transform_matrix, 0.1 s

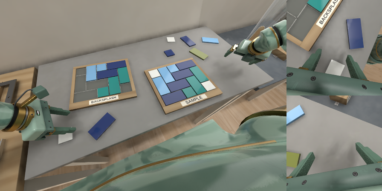R 377 -659 60, 35 -41 -84, -78 -63 -1, 110. L 367 180 59, 8 -39 -92, -98 -19 0, 66. Base. Head -23 59. Camera 146 -23 452, 47 -20 -86, -39 -92 0
right matrix: 0.525 -0.778 0.346 0.377 -0.662 -0.628 -0.409 -0.659 0.535 -0.014 -0.845 0.060; gripper: 0.110
left matrix: 0.177 -0.981 0.076 0.367 -0.901 -0.193 -0.389 0.180 0.396 0.000 -0.918 0.059; gripper: 0.066
base: 0.000 0.000 0.000
head: -0.397 1.035

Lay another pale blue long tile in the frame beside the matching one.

right matrix: 0.525 -0.778 0.345 0.377 -0.663 -0.628 -0.407 -0.661 0.533 -0.015 -0.846 0.059
left matrix: 0.177 -0.981 0.076 0.367 -0.902 -0.193 -0.386 0.178 0.394 0.000 -0.919 0.059
base: 0.000 -0.031 0.053
